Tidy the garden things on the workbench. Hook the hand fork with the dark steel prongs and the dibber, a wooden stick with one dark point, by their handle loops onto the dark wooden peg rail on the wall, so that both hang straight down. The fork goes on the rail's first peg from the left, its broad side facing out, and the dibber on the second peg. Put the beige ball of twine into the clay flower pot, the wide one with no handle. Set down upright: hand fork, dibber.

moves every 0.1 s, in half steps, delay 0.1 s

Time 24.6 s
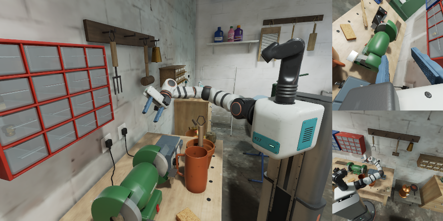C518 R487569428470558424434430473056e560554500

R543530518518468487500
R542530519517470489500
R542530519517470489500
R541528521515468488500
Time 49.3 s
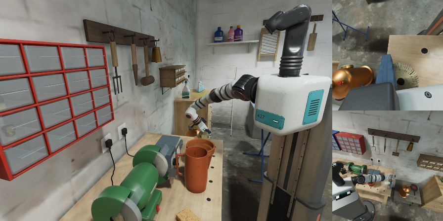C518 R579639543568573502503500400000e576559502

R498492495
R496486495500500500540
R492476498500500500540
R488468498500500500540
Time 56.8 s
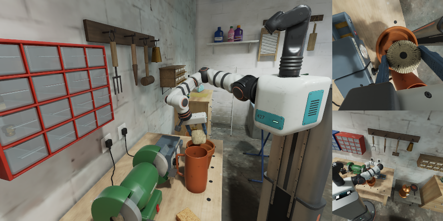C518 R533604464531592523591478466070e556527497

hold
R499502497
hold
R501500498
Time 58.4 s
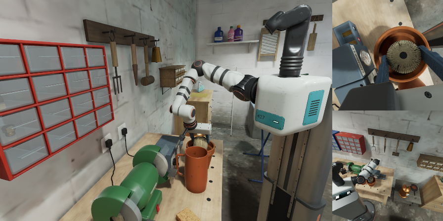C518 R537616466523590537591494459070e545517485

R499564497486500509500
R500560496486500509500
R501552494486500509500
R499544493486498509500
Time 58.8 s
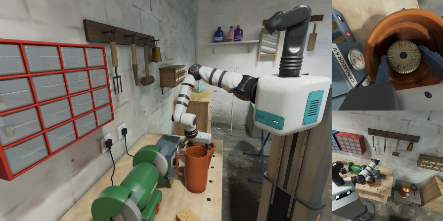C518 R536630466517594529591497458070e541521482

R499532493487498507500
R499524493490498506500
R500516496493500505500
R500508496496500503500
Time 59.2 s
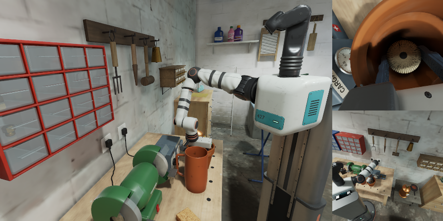C518 R536637465511597521592498460070e540525482

hold
hold
R502500496500500500510
R502500496500500500506
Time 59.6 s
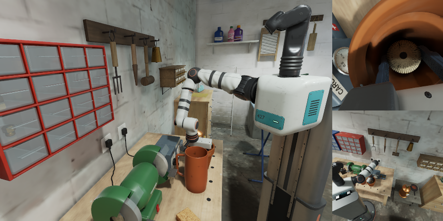C518 R536638465510597520592499460070e540526482

hold
hold
hold
R502492501503500499500
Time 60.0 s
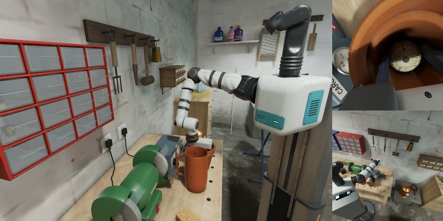C518 R536638465510597520592499460076e540526482

R501480503507500495500
R503464504511502492500
R503448504514502489500
R504434502517500489500
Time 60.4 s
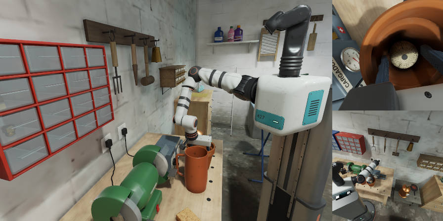C518 R536632466515596526591497459076e541524483

R504424500517500489500
R503420499516500490500
R504420497515498492520
R503428499513498493500
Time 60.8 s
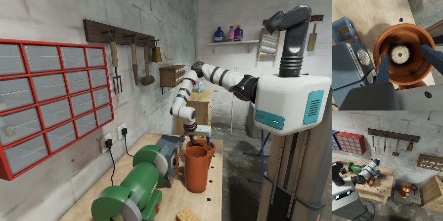C518 R536615466522591536591494459076e545518485

R501438498512498495500
R501456498
R501472498505500498500
R500486500
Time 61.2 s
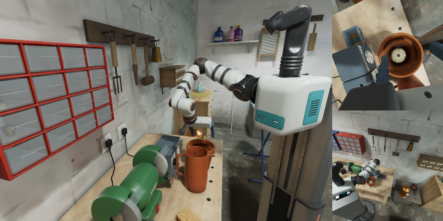C518 R536604466524588542592494460096e548514486

hold
R501500498
hold
hold
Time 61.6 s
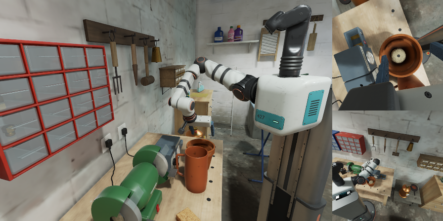C518 R536603466525587543591494460096e548513486

hold
hold
hold
hold
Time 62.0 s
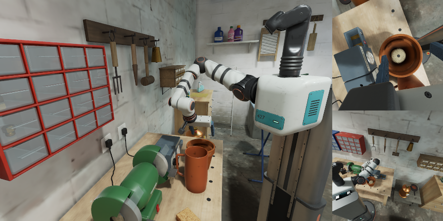C518 R536603466525587543591494460096e548513486

hold
hold
hold
hold
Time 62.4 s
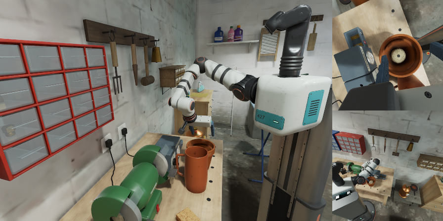C518 R536603466525587543591494460096e548513486

done
